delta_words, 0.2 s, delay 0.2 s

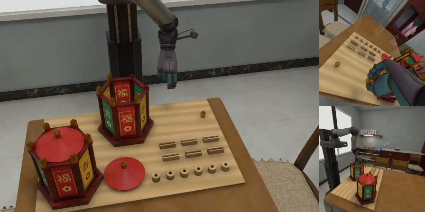R 48 812 1076, 0 100 0, 0 0 -100, 15, tips 15 32 124, 24 61 125, 6 62 126, -10 41 61, -22 40 55. Base. Camera 1756, 0 65 76, 100 0 0

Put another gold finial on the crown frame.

R left 87 up 71 near 13 ccw 6 close 15t500505499i499498499m500498499r500500500l500500500
